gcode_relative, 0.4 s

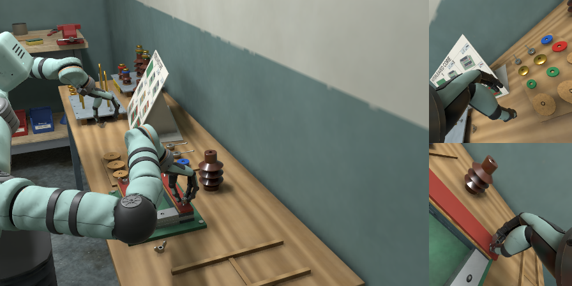R 563 -131 876, 1 -8 -100, 100 0 1, 11, tips 12 24 105, 18 47 106, 3 48 107. L 453 365 951, 0 0 -100, -97 -25 0, 53, tips 13 -7 104, 17 -72 105, 3 -72 105. Base. Camera 250 -1147 1493, 34 85 -40, 93 -37 -2

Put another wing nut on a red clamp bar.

T1 G91 G1 X0.2 Y-0.1 Z-4.8 A0.0 B0.0 C0.0 S0.0
T2 G91 G1 X0.0 Y0.0 Z0.0 A0.0 B0.0 C0.0 S53.0
